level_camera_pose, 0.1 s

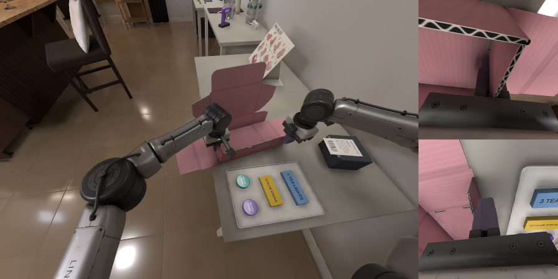R 315 448 318, 0 100 0, 31 0 -95, 0. L 26 506 326, 0 100 0, -95 0 -32, 3. Base. Head -22 55. Camera 532, 0 81 58, 100 0 0
R579612330500600500531500405000 L507626331500600500405500468003 B500500500 E500500

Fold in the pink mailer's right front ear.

R580618337500600500531500405000 L506629331500600500405500468000
